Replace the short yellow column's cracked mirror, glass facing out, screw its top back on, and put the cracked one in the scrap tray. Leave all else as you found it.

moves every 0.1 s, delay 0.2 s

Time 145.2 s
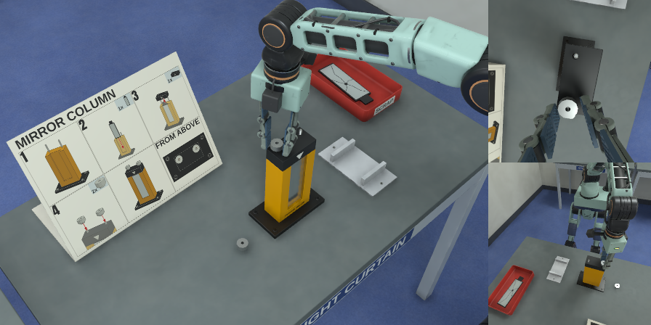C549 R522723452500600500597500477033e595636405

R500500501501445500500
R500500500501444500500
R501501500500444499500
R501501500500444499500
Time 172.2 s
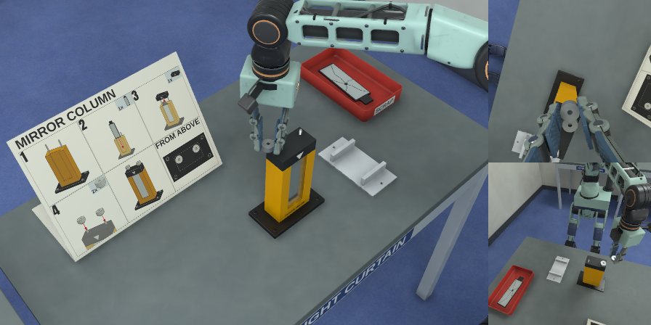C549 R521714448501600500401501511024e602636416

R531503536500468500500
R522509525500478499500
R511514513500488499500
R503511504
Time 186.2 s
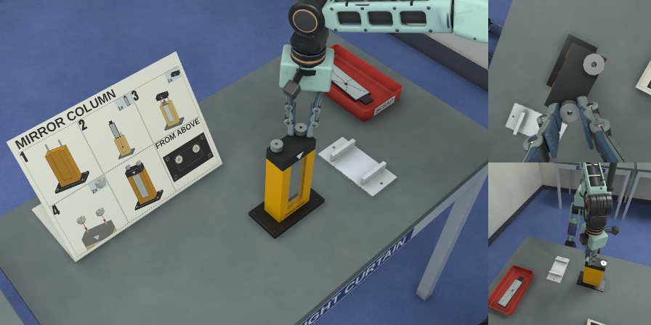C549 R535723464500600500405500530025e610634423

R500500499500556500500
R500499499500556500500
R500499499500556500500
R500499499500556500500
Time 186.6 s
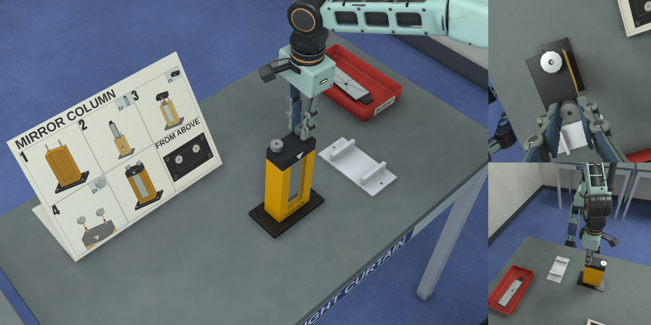C549 R535723464500600499458501591024e608633419

R500499499500556500500
R500499498500555500500
R500499498500555500500
R500499498500557500500
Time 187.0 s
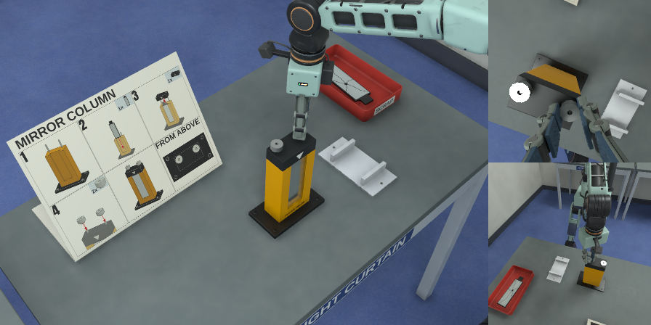C549 R535723464500600499538501592024e605632415

R500499498500555500500
R500499497500555500500
R500499497500556500500
R499499497499555500500
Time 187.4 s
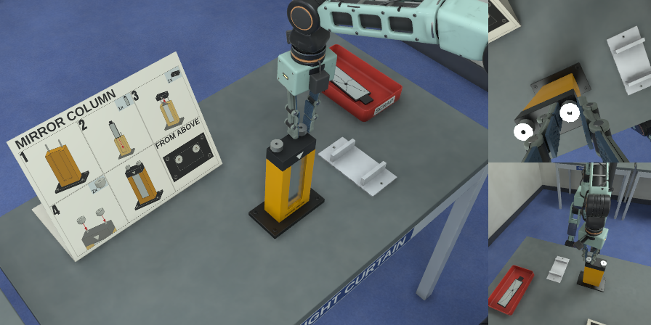C549 R535724465500600499595500533024e602632411

R499499497499555500500
R499499497499556500500
R499499497500556500500
R498499497500556500500
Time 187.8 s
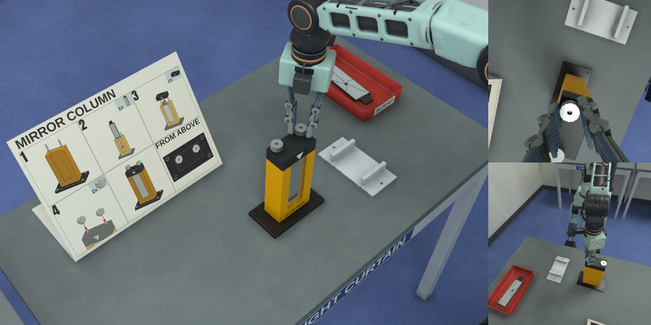C549 R535724465500600499588500452024e600633408

R498499497500556500500
R498498497499555500500
R498498497499553500500
R498498497500540500500
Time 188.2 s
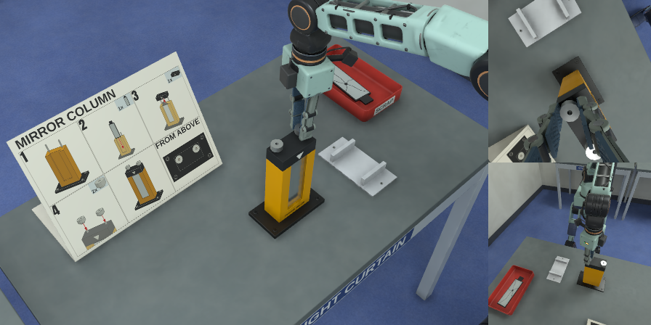C549 R535724465500600499513499401024e597634404

R498498497500524500510
R498499497500504500508
R499500498500486500500
R500501501500467500500
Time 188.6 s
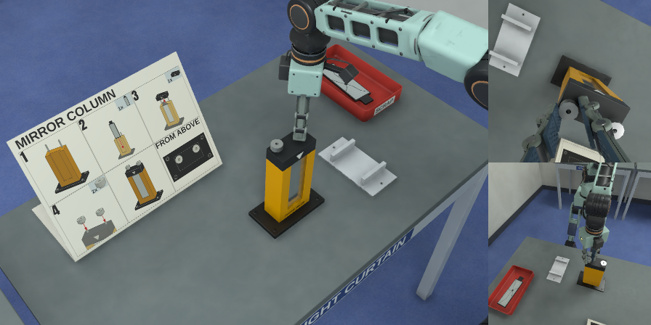C549 R535723464500600500485500401035e595634402

R500501500500452500500
R500500500500445500500
R501499500500444500500
R501499501500444501500
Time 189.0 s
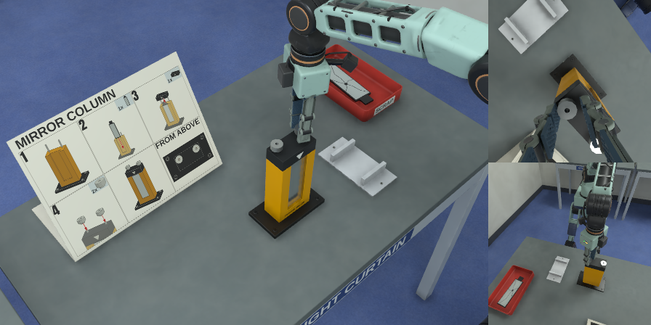C549 R535723464500600499547499412033e597633405

R500500500500444501500
R500501500500445500500
R500500500500445500500
R500500501500445500500
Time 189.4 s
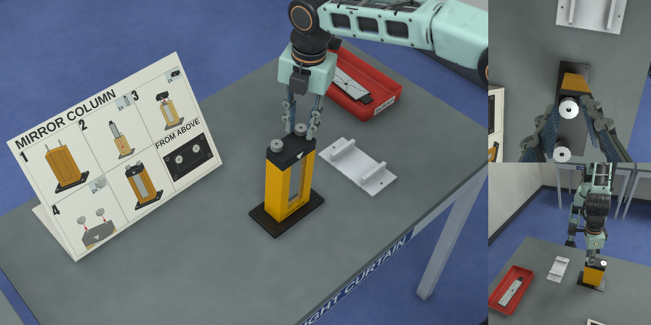C549 R535723464500600499597500476033e601632409

R500500501500444500500
R500500500500445500500
R500500500500444500500
R501500500500444500500
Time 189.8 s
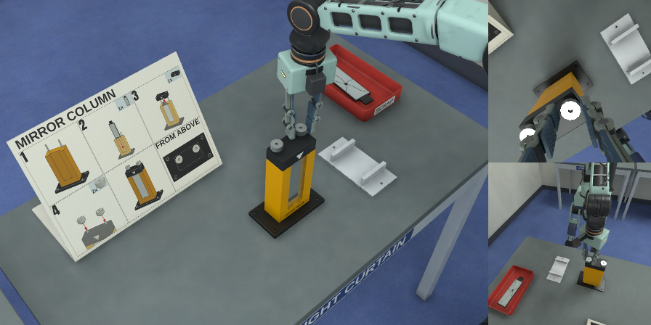C549 R535723464500600499583501555033e603632413

R500500500500445500500
R500500500500445500500
R500500500500444500500
R500501500500444500500
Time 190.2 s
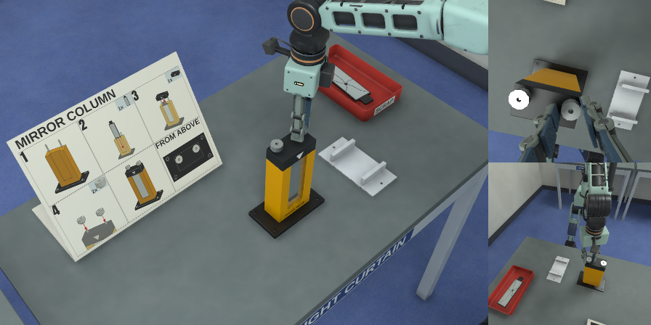C549 R535723464500600499516501599033e606632417

R500501500500444500500
R501500500500445500500
R500500500500444500500
R500500500500444500500
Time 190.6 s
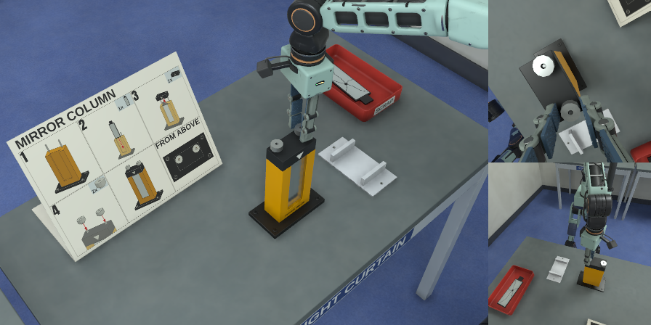C549 R535723464500600499429501571033e609633421

R500501501500445500500
R500500500500444500500
R500500500500446500500
R500500500500459500500
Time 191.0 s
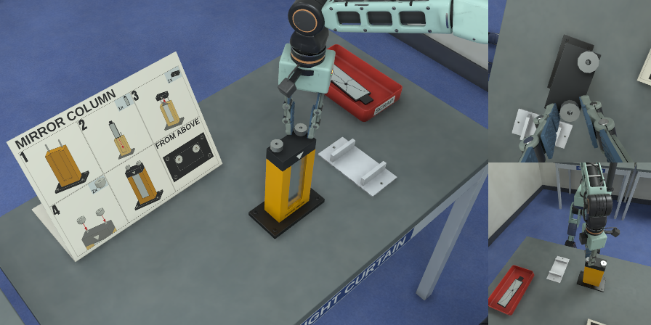C549 R535723464500600499400500505033e611634425

R500501500500475500500
R500500500500488500500
R500500500
hold
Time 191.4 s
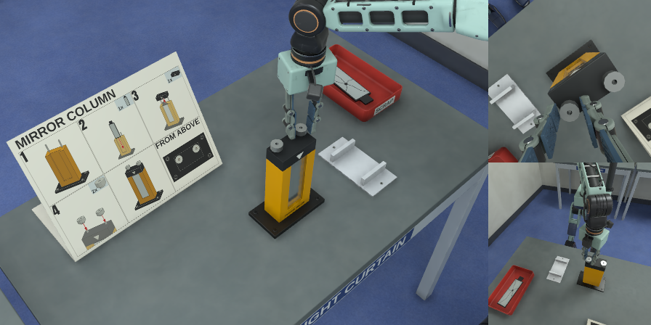C549 R535723464500600499407500463033e613635427

hold
R500500500500508500467
R500500500500518500500
R500500500500533500500
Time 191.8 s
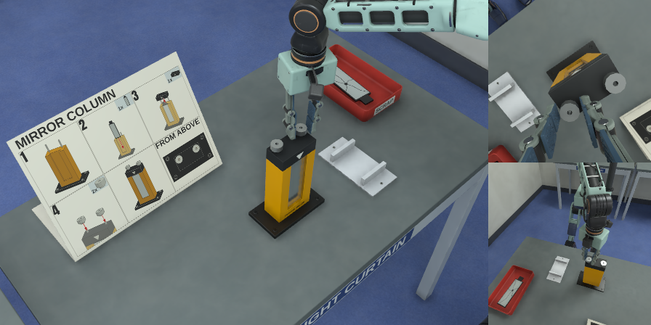C549 R535723464500600500405500470030e612635426

R500500500500546500500
R500500500500551500500
R500499499500552500500
R500499499500552500500
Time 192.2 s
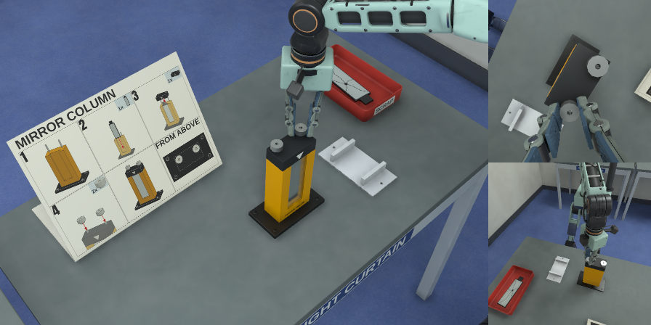C549 R535724464500600499404500526024e611634424

R500499499500553500500
R500499499500552500500
R500499499500551500500
R500499499500551500500
